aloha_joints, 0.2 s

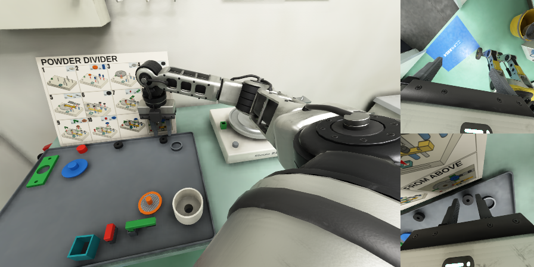R joints 65 48 -60 89 -107 100 -98, 487 -282 45, -1 0 -100, -73 -69 1, 38. L joints 73 117 -53 128 -71 102 -165, 215 440 198, 0 0 -100, 0 -100 0, 110. Torso joints 441. Base. Head -47 42. Camera 97 -61 421, 51 -55 -67, -73 -68 0
[1.267, 2.039, -0.930, 2.226, -1.235, 1.772, -2.876, 1.00, 1.126, 0.837, -1.054, 1.556, -1.862, 1.744, -1.709, 0.35, 0.441, 0.000, 0.000, 0.000, -0.823, 0.732]

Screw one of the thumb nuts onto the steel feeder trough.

[1.267, 2.039, -0.930, 2.227, -1.235, 1.772, -2.876, 1.00, 1.120, 0.841, -1.054, 1.560, -1.864, 1.736, -1.707, 0.35, 0.441, 0.000, 0.000, 0.000, -0.823, 0.732]
